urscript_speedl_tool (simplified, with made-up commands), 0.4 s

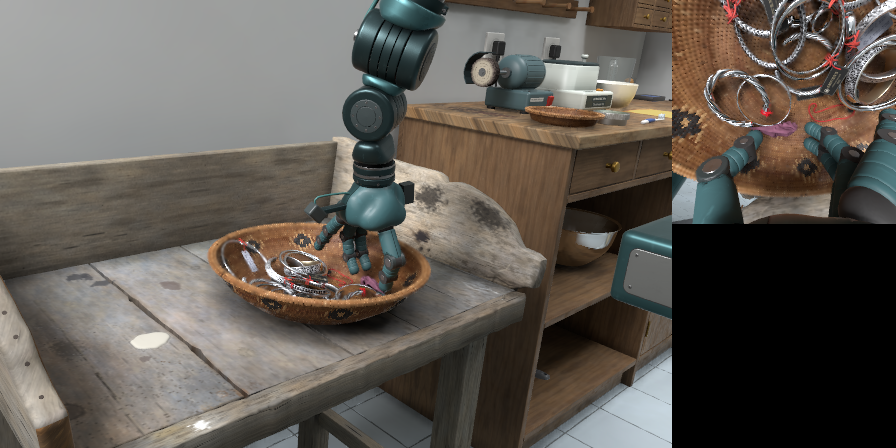R 77 342 866, 7 99 12, -52 -7 85, 50, tips 0 -36 145, 35 102 129, 12 33 147, -12 33 147, -35 102 129. Camera 384, 2 30 95, 100 -6 0

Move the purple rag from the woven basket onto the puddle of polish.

speedl(in_tool([0.001, 0.000, 0.009, 0.00, 0.00, 0.00]), a=5)
rq_move(153)
set_thumb([0.000, 0.000, 0.000])
set_index([0.000, 0.000, 0.000])
set_middle([0.000, 0.000, 0.000])
set_ring([0.000, 0.000, 0.000])
set_little([0.000, 0.000, 0.000])
